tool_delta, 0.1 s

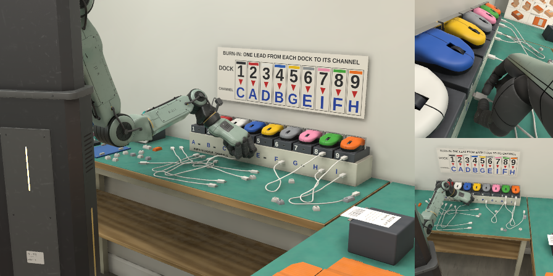R 125 526 1819, 29 92 27, 74 -4 -67, 1, tips 23 41 128, 25 69 130, 8 55 75, -14 52 67. Base. Camera 552, 0 24 97, 100 0 0

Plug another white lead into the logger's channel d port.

R502500501500500500499t503517492i502483490m500500500r500500500 B500500500
